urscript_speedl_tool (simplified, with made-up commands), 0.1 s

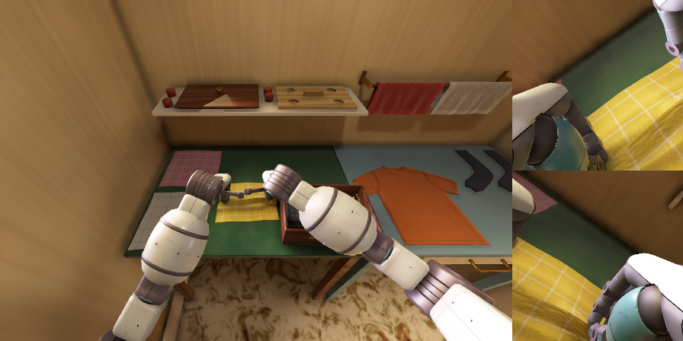R 53 633 472, 1 100 2, 0 -2 100, 0, tips 22 54 150, 30 70 153, 6 67 152. L -124 656 476, -1 100 2, 0 2 -100, 0, tips 18 -50 153, 27 -60 153, 6 -59 154. Base. Head 0 46. Camera 683, 0 72 70, 100 0 0

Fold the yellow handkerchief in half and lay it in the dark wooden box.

right: speedl(in_tool([0.004, 0.007, -0.026, 0.00, 0.00, 0.00]), a=5)
right: rq_move(255)
right: set_thumb([0.000, 0.000, 0.000])
right: set_index([0.000, 0.000, 0.000])
right: set_middle([0.000, 0.000, 0.000])
left: speedl(in_tool([-0.012, -0.005, -0.063, 0.00, 0.00, 0.00]), a=5)
left: rq_move(254)
left: set_thumb([0.000, 0.000, 0.000])
left: set_index([0.000, 0.000, 0.000])
left: set_middle([0.000, 0.000, 0.000])
set_base([0.000, 0.000, 0.00])
set_head([0.00, 0.00])
